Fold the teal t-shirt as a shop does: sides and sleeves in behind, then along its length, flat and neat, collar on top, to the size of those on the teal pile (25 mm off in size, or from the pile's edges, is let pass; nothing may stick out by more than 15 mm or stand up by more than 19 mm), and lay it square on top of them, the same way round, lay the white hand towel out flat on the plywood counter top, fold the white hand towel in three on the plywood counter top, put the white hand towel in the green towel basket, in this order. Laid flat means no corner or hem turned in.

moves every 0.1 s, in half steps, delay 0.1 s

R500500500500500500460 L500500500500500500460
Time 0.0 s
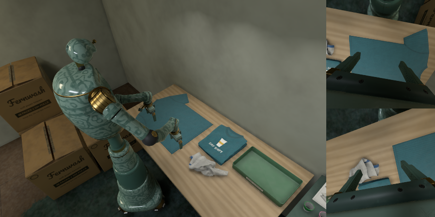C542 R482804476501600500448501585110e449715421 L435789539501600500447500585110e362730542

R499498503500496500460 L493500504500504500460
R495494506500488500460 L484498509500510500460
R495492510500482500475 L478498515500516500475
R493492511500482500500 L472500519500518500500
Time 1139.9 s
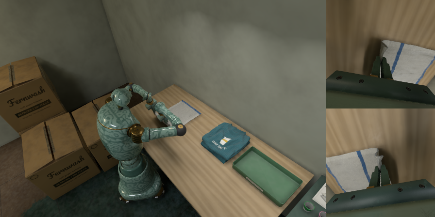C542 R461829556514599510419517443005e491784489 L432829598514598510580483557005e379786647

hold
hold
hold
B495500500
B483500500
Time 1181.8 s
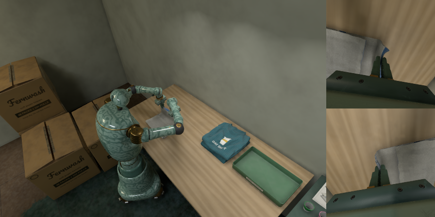C542 R484836572508599506421510439004e487788497 L451835616508599507579490561005e382790643

B484500500
B468500500
B456500500
B453500500
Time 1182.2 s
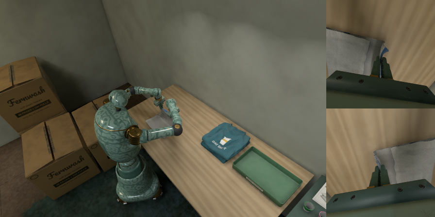C542 R476837566508600506421510439004e477788490 L444836611508599507579490561005e372790635

B459500500
B472500500
B488500500
hold
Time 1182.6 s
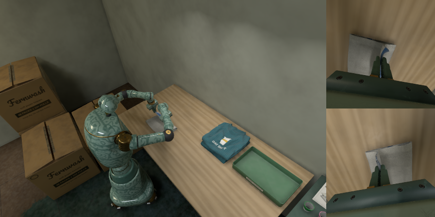C542 R463836557509599506421511439004e466789482 L430835601508599507579489561005e361790628

hold
hold
hold
hold
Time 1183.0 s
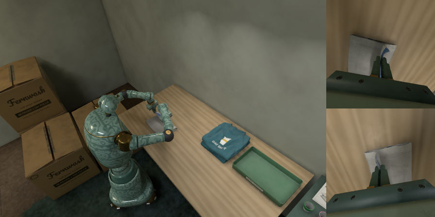C542 R463836557508599506421510439004e466788483 L431835601508599507579490561005e362790628

hold
hold
hold
hold
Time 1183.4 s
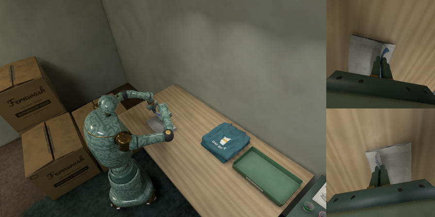C542 R463836557508599506421510439004e466788483 L431835601508599507579490561005e362790628

hold
R494506494503500497500 L494506494503500497500
R486512488505500494500 L488512489504500492500
R480516483508500491500 L483518484505500490500
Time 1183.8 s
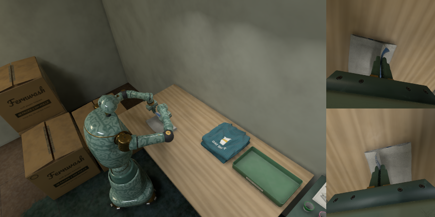C542 R462838556511599508421513440004e467790481 L430837600510599508578487561005e360791629

R478520482509500489500 L480522481507500489500
R477524480507500489500 L479524479509500489500
R480522481507500489500 L481522481509502489500
R480518483508500491500 L483520484506502492500
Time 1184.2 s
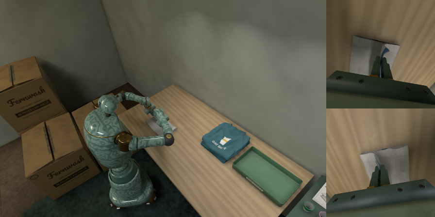C542 R457843552519597514423523441004e467794475 L426842596519597515577476559005e356796630

R485514486506500494500 L486516488505500494500
R491510492 L491508492
L497502497501500497500
hold
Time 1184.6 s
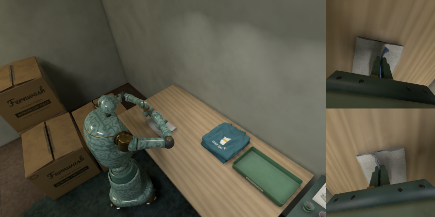C542 R455845550521596517423527442004e466796473 L424844595522596517576473559005e355798630

hold
hold
hold
R494502495503500495500 L494502495503500497500
R489506491505500490500 L487506493506500492500
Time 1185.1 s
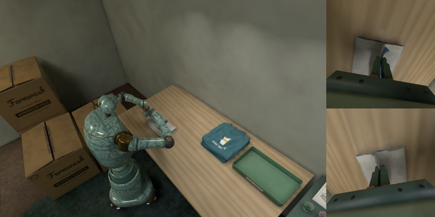C542 R455845550522596517424528442004e466796472 L424845594523596518576471558005e355798630

R486510488509500489500 L482510489507500489500
R484512488511500488500 L481512487509500489500
R484514488510500486500 L482516489513500488500
R484516488510500484500 L482518489512500486500
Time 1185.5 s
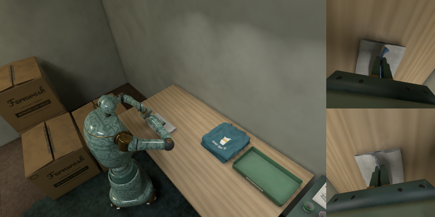C542 R452848547531592524427539444004e466800469 L420848592531592524573461556005e352801630

R484518488510500484500 L482518489510500486500
R484518488510500486500 L484516488509500487500
R488516489509500489500 L486516490509500489500
R489516491507500489500 L489516491509500489500
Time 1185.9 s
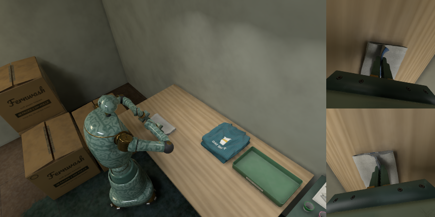C542 R449852545540586531432551448004e464804467 L416852590540586531568450553005e349806629

R492514494508500491500 L492514494508500491500
R492510496506500494500 L494510495505500494500
R495506497 L497504497
L497502499501500497500
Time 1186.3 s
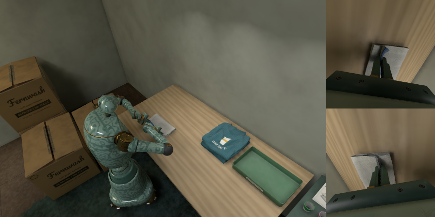C542 R447855544545583534434556450004e463808465 L415854589544583534566445551005e348809628

hold
hold
R499498498499500498518 L499498498500502500517
hold
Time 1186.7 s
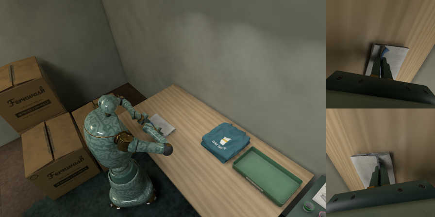C542 R447855544545583534435556449004e463808465 L415854589544583534566444550021e348809628

L498496501
R497496499501500502500 L496496499499500503500
R492494494496500508500 L489496493495500506500
R486494488491500511500 L484494488491500511500
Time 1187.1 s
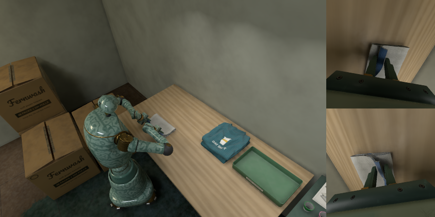C542 R446854543543584533433554449022e463807465 L414853588543584533567446551022e348808628

R481494485490500514500 L481492485488500514500
R479494486488500514500 L481494485488500516500
R478496484486500517500 L478498484487500519500
R478500482483500520500 L478500482485500519500
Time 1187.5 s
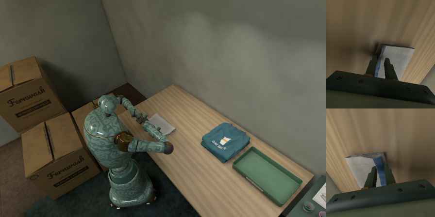C542 R442853540533591525428542444022e464804467 L410853585532592524573460555022e349806629

R475504480482500522500 L476502482484500522500
R476500482484500522500 L476500482484500522500
R483484486487500519500 L483484486485498519500
R491466492488500516500 L491466492488498516500
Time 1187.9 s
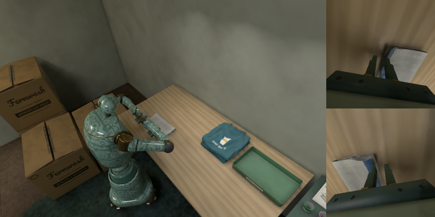C542 R437852537518597514423523441022e465801468 L405852581517598513578478559022e350802630

R494458494488500514500 L494458495490500514500
R494458495490500514500 L494458495490500514500
R503452503493500511500 L503452501493500511500e510468505
R511446509495500506500 L511446509495500506500
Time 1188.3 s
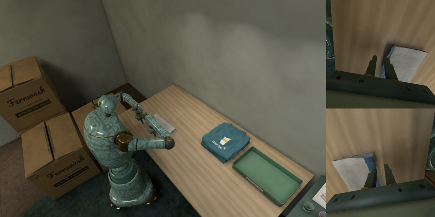C542 R437842536508599506421510439022e468792470 L405842581508599506579490560022e353794632

R514444510497500503500 L514444512497500503500
R514448510497500503500 L514448512497500503500
R508468506 L508468506499500503500
R503490501 L503490501
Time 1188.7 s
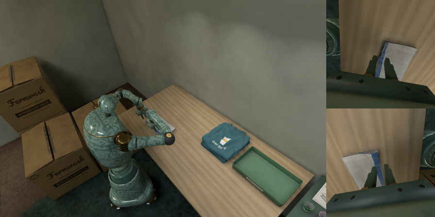C542 R440832538506600504421507439022e469784472 L407832583506600504579493560022e355786633

R500498500
hold
R500504500500500500486e500512500 L500504500500500500486
R511528503502500499500 L503526510502500499500
R525552507501500497500 L507552521503500497500
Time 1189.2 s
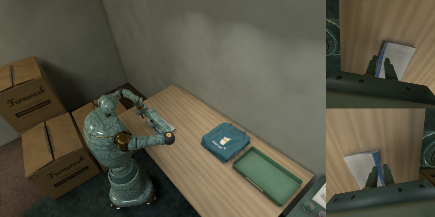C542 R440833538506600505421508439005e469787471 L407833583506600504579493560006e354788633

R530562508503500497500 L508562525503500495500
R526562509503500497500 L507562523
R516556504 L504556511501500497500
R506550500 L501550502e488542489
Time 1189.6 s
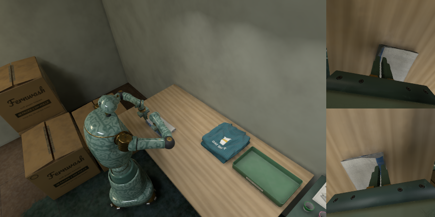C542 R446847540508600506421510439005e466797469 L409846588508600506579491560006e350799632

R500544500 L498544501e490538488
R497538499 L497538499e491530490
R497522499 L497522499
hold
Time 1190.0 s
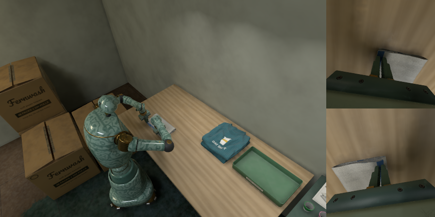C542 R446856540508600506421510439005e465802468 L409855588508599506579490560006e348805630

L500500500
R500492500 L500494500
R500460500 L500460500
R500432500 L500430500
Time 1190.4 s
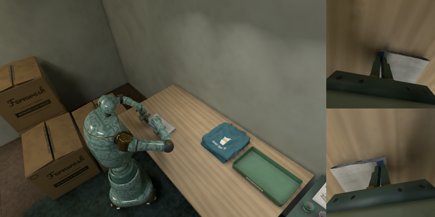C542 R446855540508600506421510439005e466800469 L409854588508599506579490560006e349803631

R499450498 L500450500
R499482498 L499484498
L500498500
hold
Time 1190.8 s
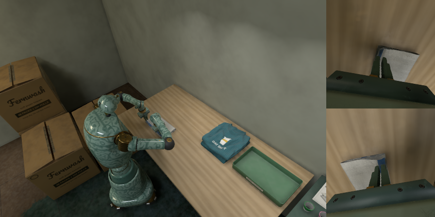C542 R446846540508599506421510439005e467795469 L409846588508599506579490560006e350798632

hold
hold
R491486499500500500540 L496486493500500500540
R484470496502500499540 L493470485500500500540
